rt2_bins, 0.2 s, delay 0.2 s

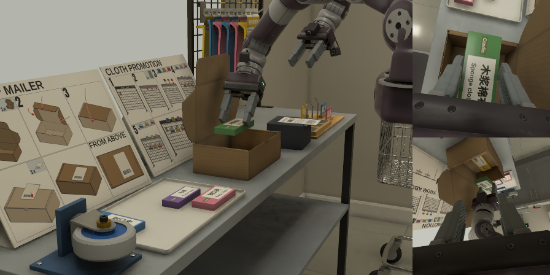R 418 -255 257, 23 73 -64, -95 31 1, 50. L 498 33 133, 1 62 -79, 100 0 1, 54. Base. Camera -54 1307 415, 43 -87 -23, -90 -44 0

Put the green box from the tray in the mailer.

0 128 128 128 128 128 128 120 128 126 128 128 128 128 126 128 128 128
